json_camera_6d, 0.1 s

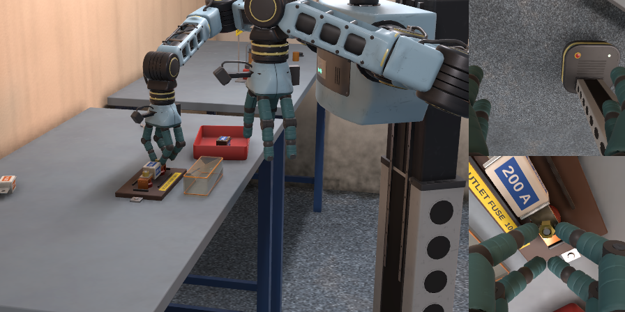R -170 1 1881, 0 95 30, -73 -20 65, 14, tips 18 -15 130, 19 15 131, -19 8 129, -19 -9 129. L 56 -26 1286, 0 95 30, -24 -29 93, 112, tips 19 66 131, 19 -66 131, -19 -66 131, -19 66 131. Base. Camera 1466, 0 -95 -30
{"right": {"position": [-0.170, 0.001, 1.881], "rotation": [-0.679, 0.219, -0.701, -0.734, -0.203, 0.648], "gripper": 0.014, "thumb": [0.018, -0.015, 0.130], "index": [0.019, 0.015, 0.131], "middle": [-0.019, 0.008, 0.129], "ring": [-0.019, -0.009, 0.129]}, "left": {"position": [0.056, -0.026, 1.286], "rotation": [-0.971, 0.071, -0.228, -0.239, -0.290, 0.927], "gripper": 0.112, "thumb": [0.019, 0.066, 0.131], "index": [0.019, -0.066, 0.131], "middle": [-0.019, -0.066, 0.131], "ring": [-0.019, 0.066, 0.131]}, "base": [0.000, 0.000, 0.000]}

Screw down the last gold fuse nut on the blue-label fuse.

{"right": {"position": [-0.180, -0.001, 1.886], "rotation": [-0.057, 0.300, -0.952, -0.998, -0.017, 0.054], "gripper": 0.013, "thumb": [0.018, -0.015, 0.130], "index": [0.019, 0.014, 0.131], "middle": [-0.019, 0.008, 0.129], "ring": [-0.019, -0.009, 0.128]}, "left": {"position": [0.056, -0.026, 1.286], "rotation": [-0.971, 0.071, -0.228, -0.239, -0.290, 0.927], "gripper": 0.112, "thumb": [0.019, 0.066, 0.131], "index": [0.019, -0.066, 0.131], "middle": [-0.019, -0.066, 0.131], "ring": [-0.019, 0.066, 0.131]}, "base": [0.000, 0.000, 0.000]}
